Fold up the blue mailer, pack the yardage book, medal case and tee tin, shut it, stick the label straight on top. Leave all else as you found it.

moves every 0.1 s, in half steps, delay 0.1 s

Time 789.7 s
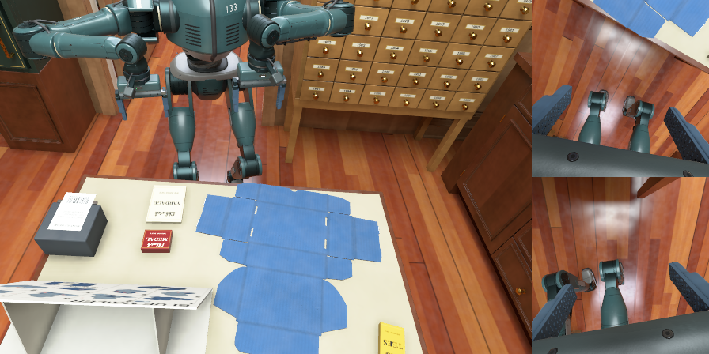C548 R426674462500600501402500478110e354629481 L509648448500600499402500478110e564604498

hold
R500496500 L500496500
R500488500e500488500 L500488500e500486500
R500474500e500472500 L500474500e500472500
R500462500e500460500 L500460500e500460500
R500452500e500456500 L500452500e500456500
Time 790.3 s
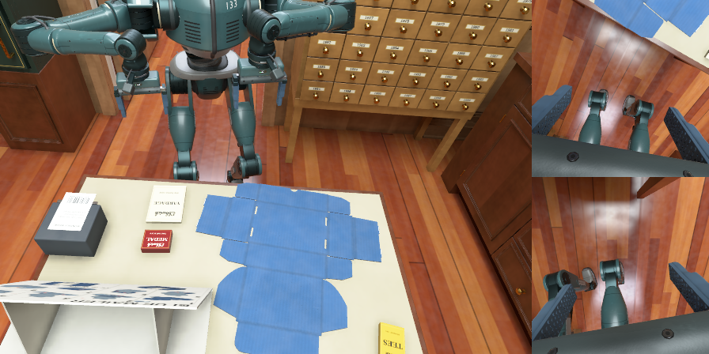C548 R426670462500600501402500478110e354626481 L509644448500600499402500478110e564601498

R500442500e501450498 L500442500e497450500
R500450500e500454500 L500450500e499454502
R500458500e500460500 L500458500e500460500
R500460500e500460500 L500462500e500460500
R500460500e500460500 L500460500e500460500
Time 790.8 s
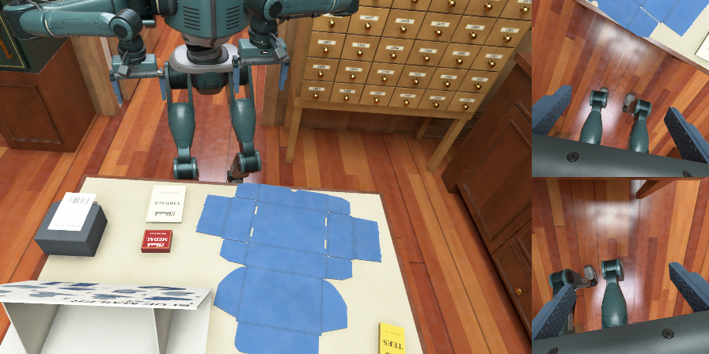C548 R426657462500600501402500478110e354614481 L509632447500600499402500478110e564590498

R500462500e500462500 L500462500e500462500
R500464500e500462500 L500464500e501462498
R500460500e500458500 L500460500e500458500
R500458500e500458500 L500458500e500458500
R500460500e500460500 L500460500e500460500
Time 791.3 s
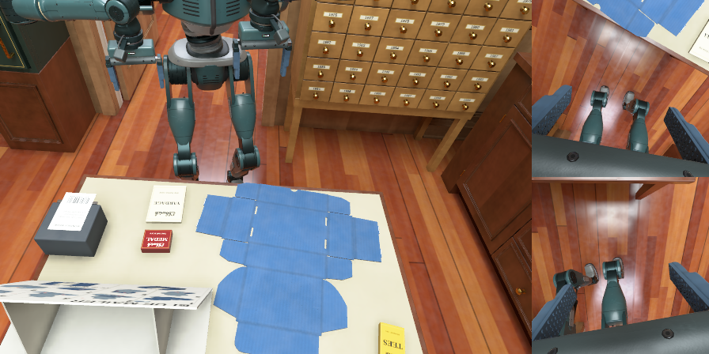C548 R426647462500600501402500478110e354604481 L509621447500600499402500478110e564579498

R500462500e500460500 L500462500e500460500
R500460500e500460500 L500460500e500460500
R500458500e500460500 L500460500e500460500
R500464500e500462500 L500466500e501462498
R500478500e499466502 L500476500e501468498
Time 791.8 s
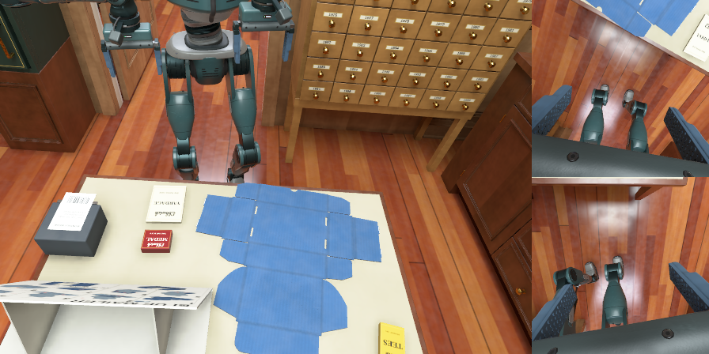C548 R426636462500600501402500478110e354593481 L509611448500600499402500478110e564569498

R500490500
R500498500
hold
hold
hold
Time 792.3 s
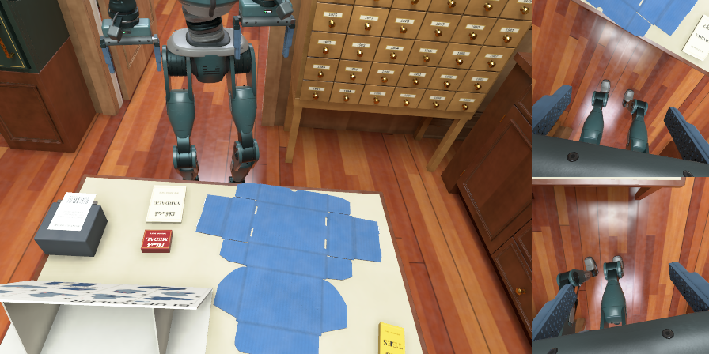C548 R426635462500600501402500478110e354589481 L509609447500600499402500478110e564565498

hold
L497500500
L490502502502496504500
L479506506504490511500
L468510510506486515500e500500500
L460512514510482519500e498498499
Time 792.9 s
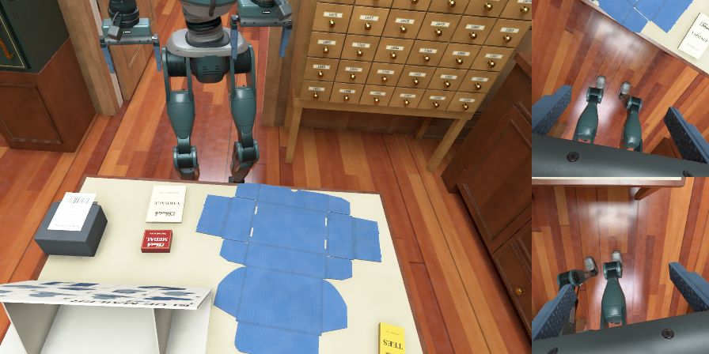C548 R426635462500600501402500478110e354589481 L506610448495600501404495474110e564566498

L449512518512476523500e498500499
L439512520516468528500e500506497
L430508522523462532500e498508496
L422504526529456534500e498506496
L416500527535450536500e498506496
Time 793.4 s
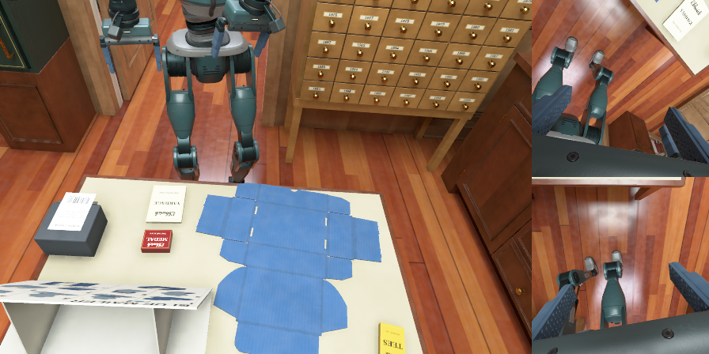C548 R426634462500600501402500478110e354589481 L491612453470595511417480447110e564566497

L413492527544444538500e500508497
L411484523552438538500e498510496
L411476517560432537500e498510496
L414468507570428537500e498510496
L420464494579424536500e498510496
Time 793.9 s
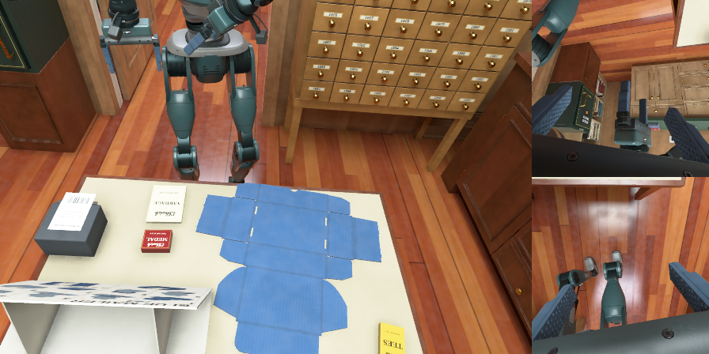C548 R426635462500600501402500478110e354589481 L468609459433571522464495407110e563568496

L427464481589420534500e499514494
L437466466598420532500e499516494
L451474449607418531500e501518496
L465486435615418530500e498514496
L481502422620416531500e498512496
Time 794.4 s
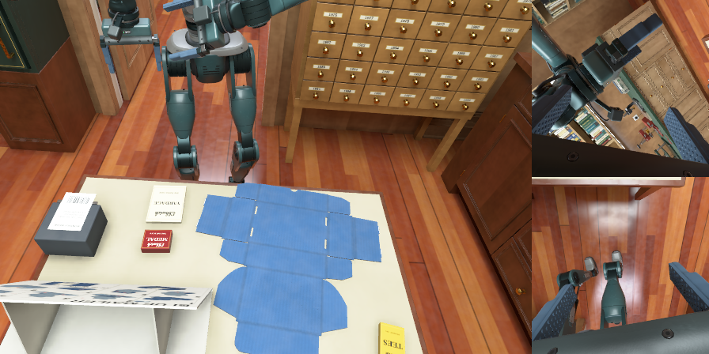C548 R426635462500600501402500478110e354589481 L452601451406533505521571432110e562571495

L494518412622416531500
L511540405622414531500
L526560402621410532500
L539578408615408530500
L549594424609410528500
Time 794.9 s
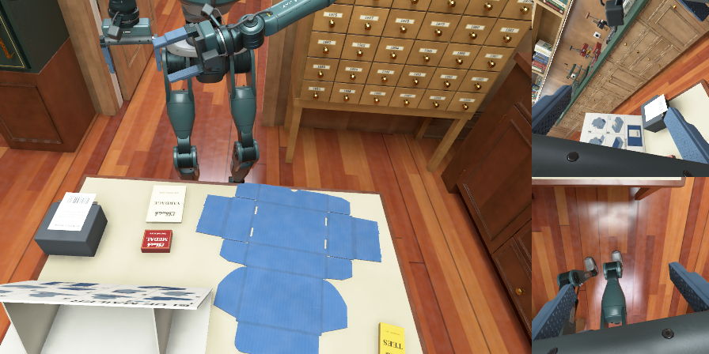C548 R426634462500600501402500478110e354589481 L453610428412525459503588547110e561575493

L556606445603412525500
L559614466597414523500e489524491
L563614487588418518500e485518490
L563608502579422511500e485522490
L561598514570426506500e486524491
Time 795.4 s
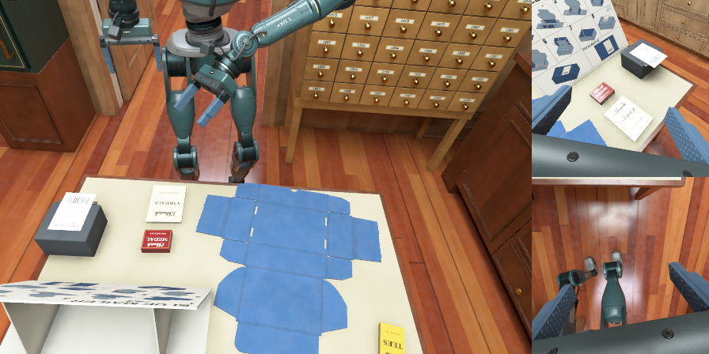C548 R426635462500600501402500478110e354589481 L468638418446558439436520575110e558582490

L559584523561430501500e488522493
L555572527552438496500
L551558529545444493500
L546550532539450491500
L539538532533456491500e485516493
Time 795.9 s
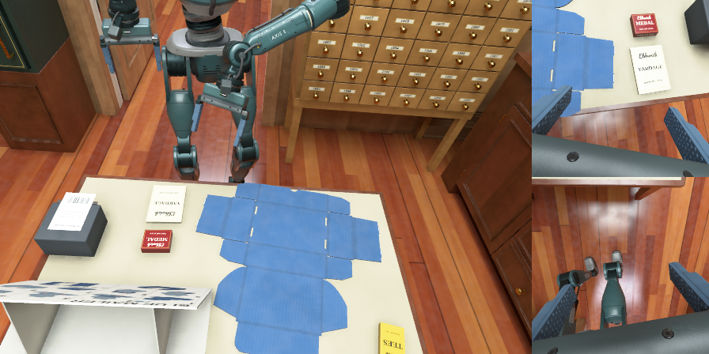C548 R426634462500600501402500478110e354588481 L483657424480586453405493529110e555587489

L533532532529462490500e487516494
L530524530525466492500e491510495
Re500504497 L524518528520474491500e491508495
L518514522516480493500
L512508517512484495500
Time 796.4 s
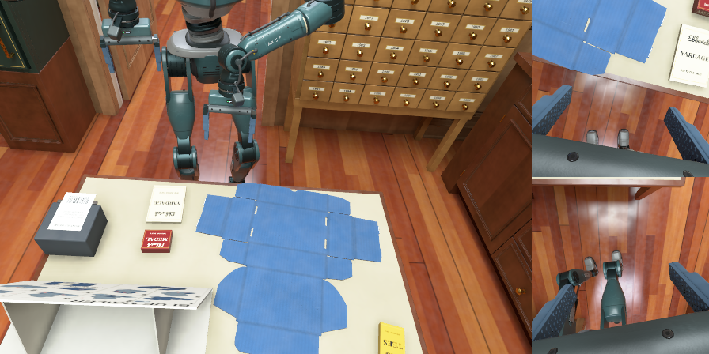C548 R426634462500600501402500478110e354589481 L491664432499596471400498498110e552590487

L510506510508490496500
L503502505504496498500
hold
L500500500
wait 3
R502502504501500498500
R508504509507500495500
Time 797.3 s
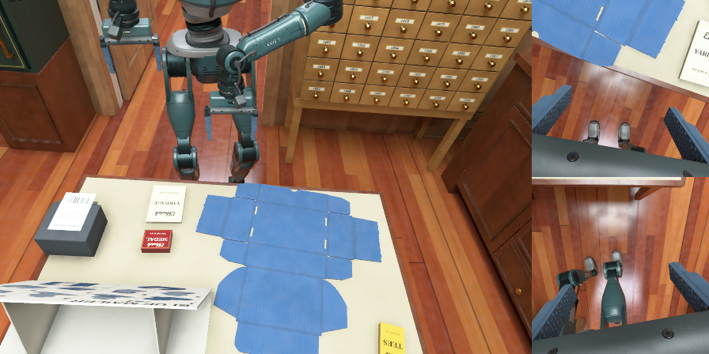C548 R426634462500600501402500478110e354589481 L492665434502597476400500491110e551591487

R514506517511502493500e500496497
R521508525516504490500e500494497
R529508534521504487500e500496497
R532510539526506485500e501498498 Le498500499
R537506546530508483500e503498497
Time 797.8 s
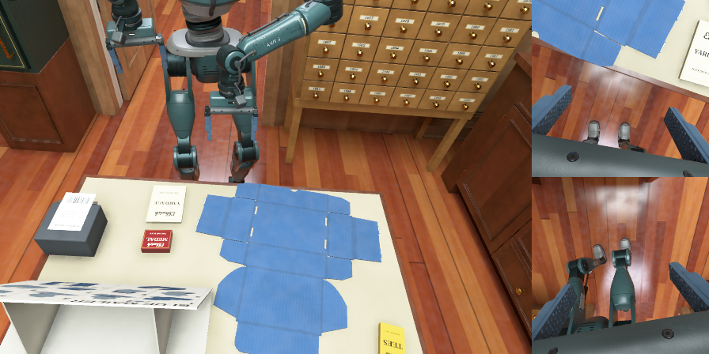C548 R431636468507599512402510481110e354589481 L492666434502597476400500491110e551591487

R543502551535512480500e500498497 Le500506500
R551496555539516478500
R554490554543520476500e501494498 Le503504500
R558482553546526476500e499486502
R561474545550532477500e503492500
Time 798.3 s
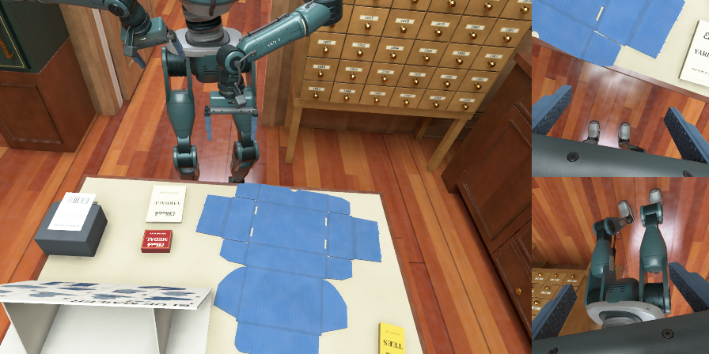C548 R442636481528587540405530499110e355588480 L492665434502597476400500491110e551591487

R566466536555536478500e501496498
R567462522556542479500e501496498 Le500502500
R569458505559550481500e503492500
R567460485561558486500e503494500
R563466461564564491500e499496502
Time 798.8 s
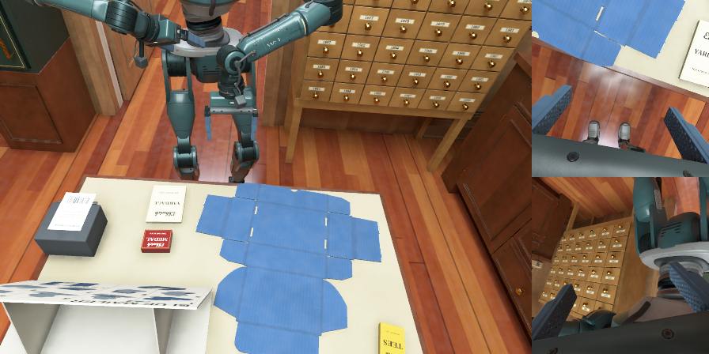C548 R459627488560554559420536548110e356586480 L492666434502597476400500491110e551591487

R555476439565568497500e500494500 Le498500499
R546492419564572501500e499496502
R534512401565576507500e500492500
R516536389568580512500e500490500
R499558382570584519500e500492500
